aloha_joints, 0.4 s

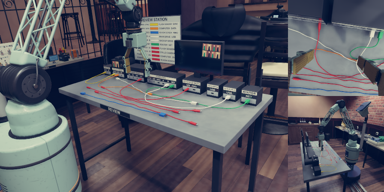R joints -6 28 115 2 36 4, 693 72 109, 1 2 -100, 0 -100 -2, 150. Torso joints 17. Base. Camera -251 -874 466, 67 65 -36, 67 -74 -8
[-0.099, 0.489, 2.012, 0.032, 0.626, 0.077, 0.85, 0.017, 0.000, 0.000, 0.000]

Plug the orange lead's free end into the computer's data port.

[-0.028, 0.473, 2.027, -0.001, 0.637, 0.035, 0.85, 0.017, 0.000, 0.000, 0.000]
